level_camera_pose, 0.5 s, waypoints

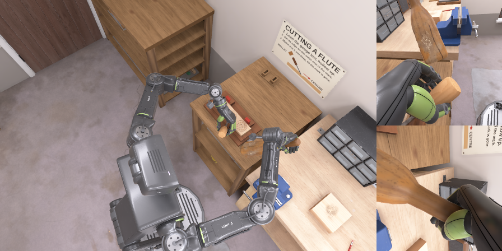R 426 1188 412, 41 78 -47, 47 26 84, 0, tips 13 48 120, 21 43 122, 3 45 122, -12 46 118, -27 47 108. L 154 1301 564, -20 87 -45, -89 3 46, 32, tips 15 -23 124, 21 -71 125, 4 -69 125, -12 -65 122, -27 -66 109. Base. Camera 2278, -2 91 42, 100 2 0
R606797353541578453547526584000t500500500i500500500m500500500r500500500l500500500 L538825391480587455411503546032t500500500i500500500m500500500r500500500l500500500 B500500500

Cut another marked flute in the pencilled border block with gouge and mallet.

R608804356554569452548521585000t512533479i497471479m502493495 L538825391480587454411503546017t501464486i499524493m500510497r500504499
